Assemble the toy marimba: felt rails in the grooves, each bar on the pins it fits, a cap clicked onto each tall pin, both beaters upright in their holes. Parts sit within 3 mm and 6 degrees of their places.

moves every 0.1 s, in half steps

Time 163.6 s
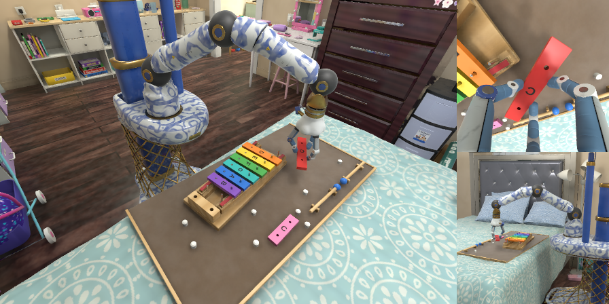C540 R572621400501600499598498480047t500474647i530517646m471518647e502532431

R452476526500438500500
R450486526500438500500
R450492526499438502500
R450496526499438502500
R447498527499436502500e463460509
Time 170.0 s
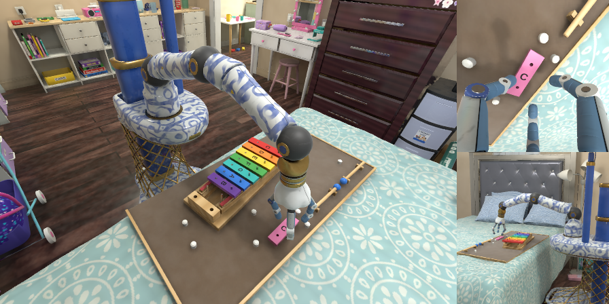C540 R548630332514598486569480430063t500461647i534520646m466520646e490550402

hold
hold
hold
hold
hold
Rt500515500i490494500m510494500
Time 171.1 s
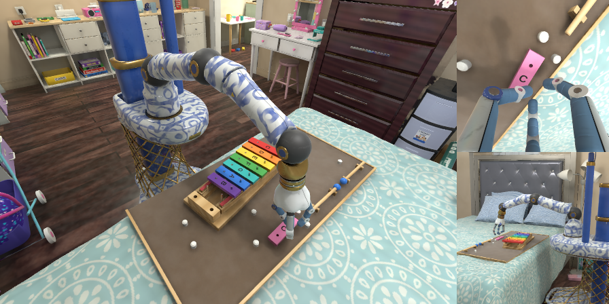C540 R549633332514598485567479429023t500496636i524514646m477513646e490550402

Rt500518486
Rt500515487
Rt500514488
Rt500513484
Rt500511485
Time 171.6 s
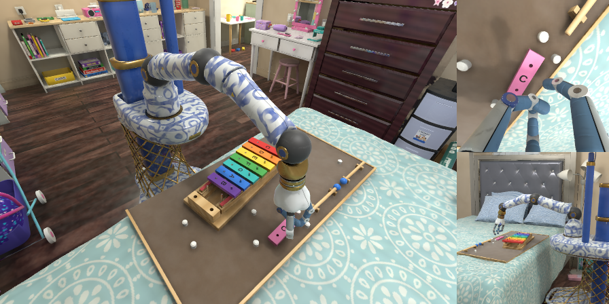C540 R549633332514598485567479429034t500521615i524514646m477513646e490550402

hold
R500502500t500502493
R500510500t500500495
R499520502t500500496
R499528502t500500496
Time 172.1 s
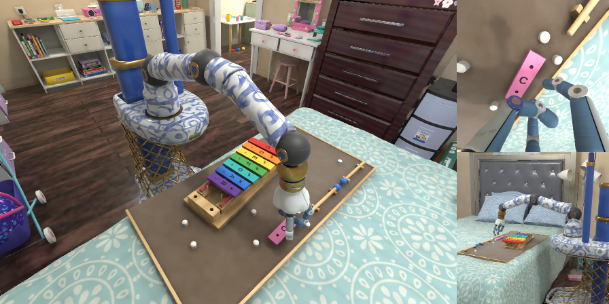C540 R549634332514598485567480429038t500527602i524514646m477513646e490551402

R500530500499500498500
R500530500t500500499
R498524501
R494514507
R488504513t500501501
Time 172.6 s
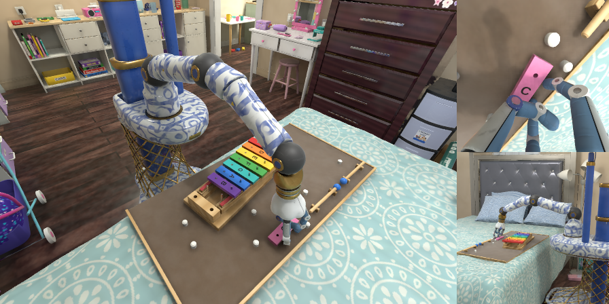C540 R548641333515598485567478429038t500527600i524514646m477514646e490552402

R483500518t500501502
R482500520t500501502
R483500518t500500502m499499501
R483500518
R483500518
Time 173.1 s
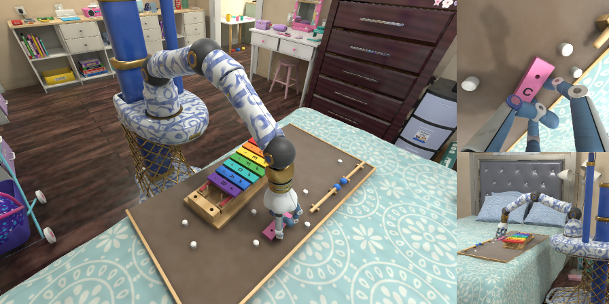C540 R544641337515598484567478429039t500528602i524514647m477514647e489544404

R485498517m499497500
R494492507m499496499
R501480498m500497499
R503468495m501501500
R503460497
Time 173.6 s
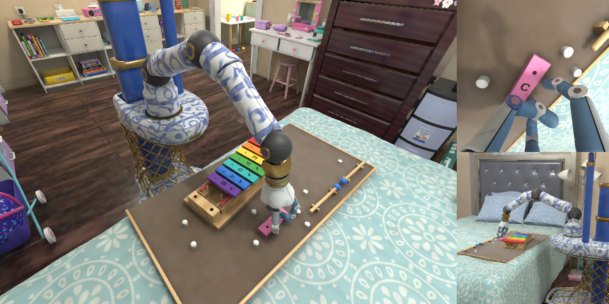C540 R542638339515598485567478429038t500528603i524514647m476511646e488540406

R501462498
R500470500
R500484500
R500494500
hold
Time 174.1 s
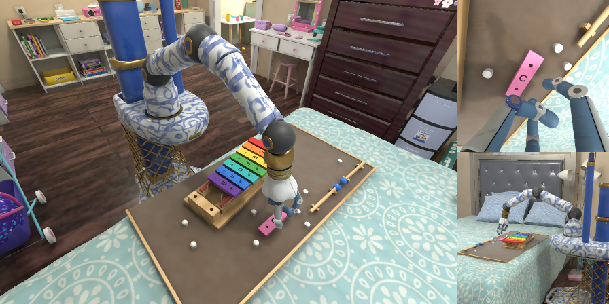C540 R542631339515598485567478429038t500528603i524514647m477513647e487537407

hold
R497502503503502503500t500471534i496498500m503499500
R493506504506502508500t500446543i501500500m498501500
R495508503513502514500t500448535i507504500m493504500
R500510500520502518500t500458514i512507500m488507500
